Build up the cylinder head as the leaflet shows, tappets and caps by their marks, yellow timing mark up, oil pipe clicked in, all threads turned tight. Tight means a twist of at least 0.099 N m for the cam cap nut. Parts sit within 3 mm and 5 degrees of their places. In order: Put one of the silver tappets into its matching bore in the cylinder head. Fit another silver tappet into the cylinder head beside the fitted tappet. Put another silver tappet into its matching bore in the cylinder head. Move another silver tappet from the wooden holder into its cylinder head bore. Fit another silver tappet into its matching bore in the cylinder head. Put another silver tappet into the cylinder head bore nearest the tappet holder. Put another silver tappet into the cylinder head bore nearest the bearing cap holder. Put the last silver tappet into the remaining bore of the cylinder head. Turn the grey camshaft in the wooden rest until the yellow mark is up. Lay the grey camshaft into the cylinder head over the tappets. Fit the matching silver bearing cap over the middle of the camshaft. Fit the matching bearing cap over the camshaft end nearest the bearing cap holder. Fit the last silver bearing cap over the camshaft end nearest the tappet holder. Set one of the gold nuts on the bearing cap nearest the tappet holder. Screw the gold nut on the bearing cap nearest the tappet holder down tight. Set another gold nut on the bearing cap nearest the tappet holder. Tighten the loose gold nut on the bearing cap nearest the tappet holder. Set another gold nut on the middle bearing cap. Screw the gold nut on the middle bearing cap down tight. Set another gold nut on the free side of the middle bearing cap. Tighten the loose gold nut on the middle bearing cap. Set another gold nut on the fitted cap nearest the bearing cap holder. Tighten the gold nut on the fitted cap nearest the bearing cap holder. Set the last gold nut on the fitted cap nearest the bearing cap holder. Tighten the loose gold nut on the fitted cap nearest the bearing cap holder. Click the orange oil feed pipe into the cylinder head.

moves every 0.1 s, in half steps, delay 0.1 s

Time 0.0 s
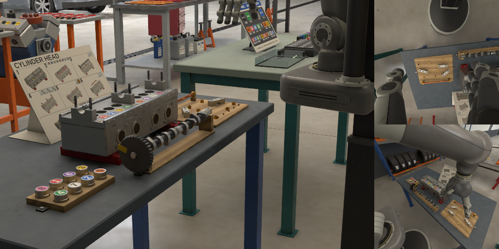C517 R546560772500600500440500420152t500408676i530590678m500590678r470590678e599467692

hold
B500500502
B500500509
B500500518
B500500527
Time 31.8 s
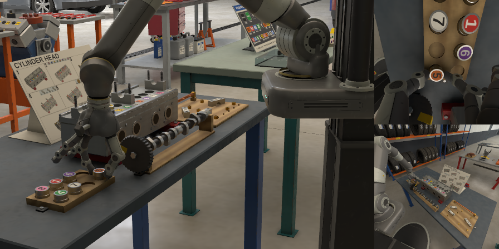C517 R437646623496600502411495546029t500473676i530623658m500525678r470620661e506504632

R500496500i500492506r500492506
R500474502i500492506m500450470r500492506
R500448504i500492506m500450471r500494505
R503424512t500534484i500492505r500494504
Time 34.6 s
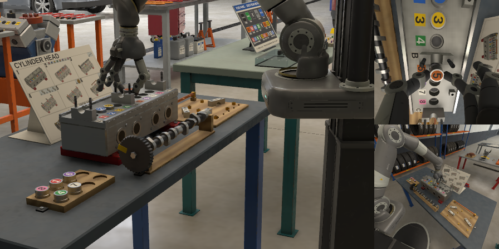C517 R449613722496600502411495546027t500474675i530594676m500525677r470603673e520488676

hold
R500500500
hold
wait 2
R502506500500500502500
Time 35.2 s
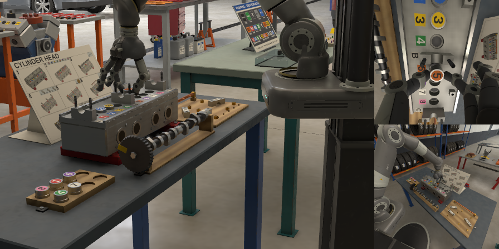C517 R449612722496600502411495546027t500474675i530594676m500525677r470603673e520488676

R504512498
R504512500500500502500
R502512500
R500512500
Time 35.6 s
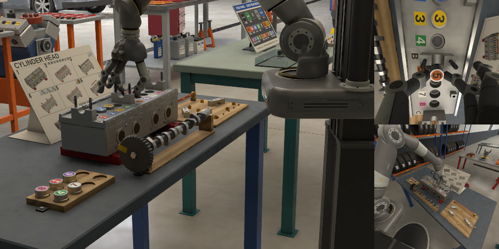C517 R450615722494600502411494546027t500474675i530594676m500525677r470603673e520488676

R500510500
R500506500
hold
hold
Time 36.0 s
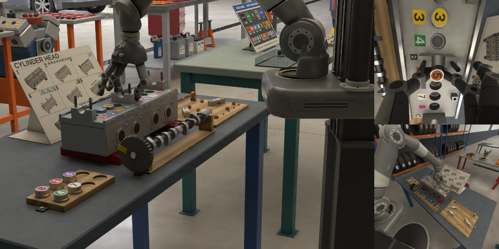C517 R450617722494600502411494546027t500474675i530594676m500525677r470603673e520489677

Rt500518494m500472489r500503499
Rt500499500m500499500r500501500
Rt500498500m500501500
Rt500497500m500502500
Rt500497500m500502500
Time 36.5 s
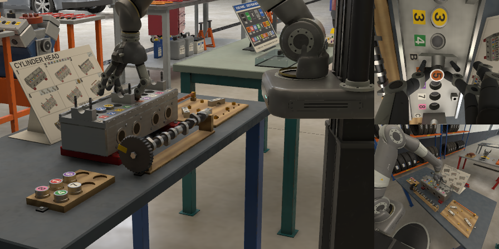C517 R450617722494600502411494546031t500472675i530594676m500527678r470604673e520489677

Rt500494500i500509496m500505499r500506496
Rt500492501i500519490m500505500r500508495
Rt500492501i500518490r500515489
Rt500493501i500516490r500511492
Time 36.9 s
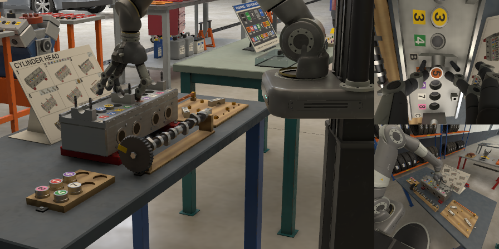C517 R450617722494600502411494546041t500467675i530606670m500532678r470607671e520489677

R500500500t500494501i500513490r500514489
Rt500495501i500511492r500512490
Rt500496501i500508494
R500500498r500508493
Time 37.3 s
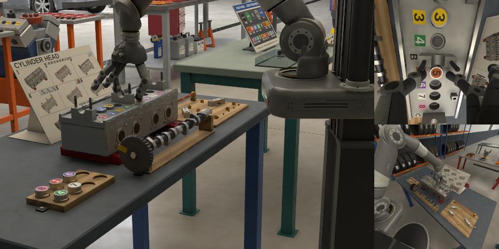C517 R450616722494600502411494546047t500463676i530620660m500533678r470617664e520489677

R500498498r500505496
R500484500t500499500r500505496
R500460500t500502500i500501499r500503497
R499434494t500503500
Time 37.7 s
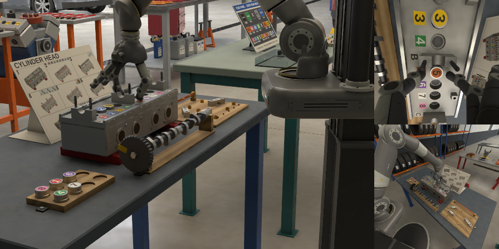C517 R450615722494600502411494546049t500461676i530624658m500533678r470623659e520488676

R496410483t500504500r500502498
R487412458i500502498r500504496
R476436423
R467466396
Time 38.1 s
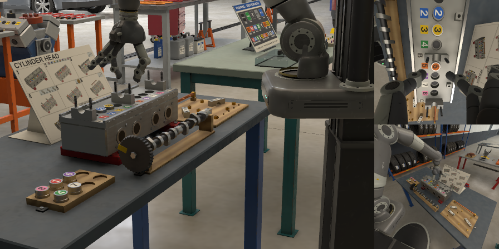C517 R448598717494600502412493546046t500464676i530623658m500533678r470622660e528482672

R463488383500500498500
R463500381r500503497
R463502381
R463502381r500504496
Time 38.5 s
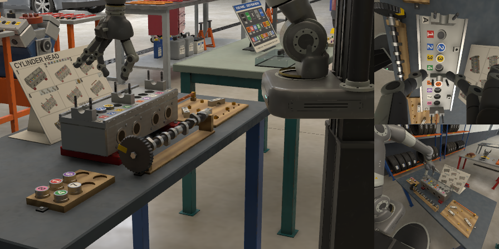C517 R441593693494600502412494546045t500465676i530623659m500533678r470622660e528480662

R463502381
R463504381r500503497
R465508381
R466524388
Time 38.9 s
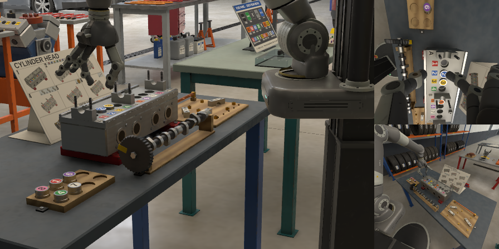C517 R432594666495600503412494546045t500465676i530623659m500533678r470621660e525483653

R469550400
R470574410r500503497
R473586415500500500500
R475590417
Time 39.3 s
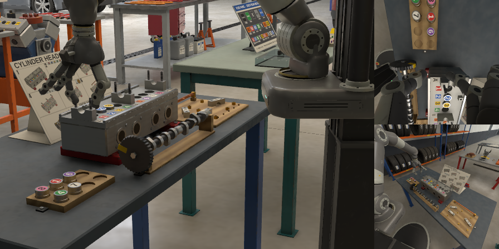C517 R425607640495600503412495546045t500465676i530623659m500533678r470620661e514493641

R475590421r500503497
R476590427
R479588433r500503497
R485576450r500507494
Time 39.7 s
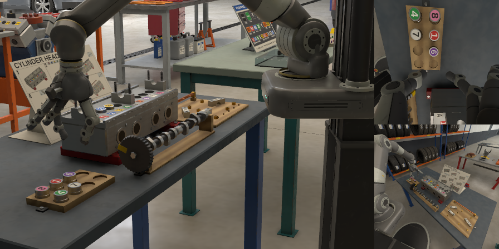C517 R420624625496600503412495547045t500465676i530623659m500533678r470618663e506503634

R493558475
R497536494498500502500
Rr500503497
R500502502
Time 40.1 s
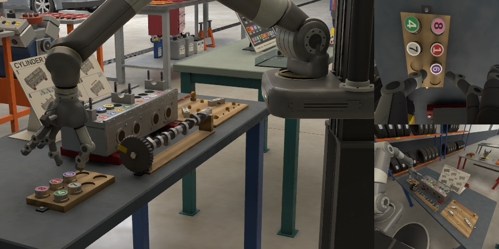C517 R418638617496600503412495546045t500465676i530623659m500533678r470624658e501513630

hold
hold
hold
hold
R500516502
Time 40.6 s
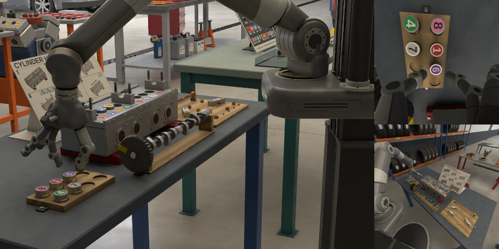C517 R418638617495600502412495546045t500465676i530623659m500533678r470624657e501512630

R498532502
R498536500
R500530500
R500516502
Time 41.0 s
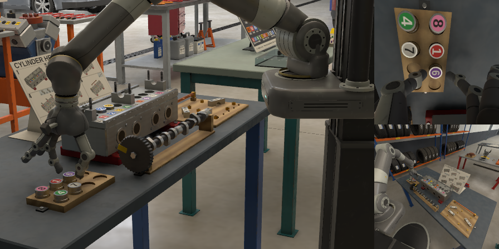C517 R417644617495600502412495546045t500465676i530623659m500533678r470625657e499516630

hold
hold
hold
Rt500506500i500502498m500492500
Rm500490500
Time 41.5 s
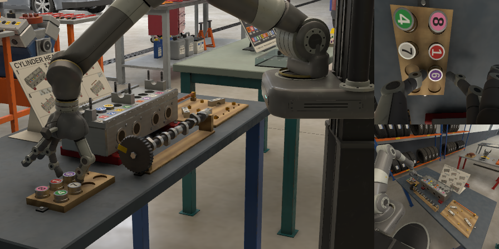C517 R417646618495600502412495546043t500465676i530623659m500532678r470625657e498517630

Rt500506500m500495500
Rt500506500m500495500
R500500500t500502499m500498499
Rt500514495i500500499m500477492r500496503
Rt500527488i500497502m500458479r500493506
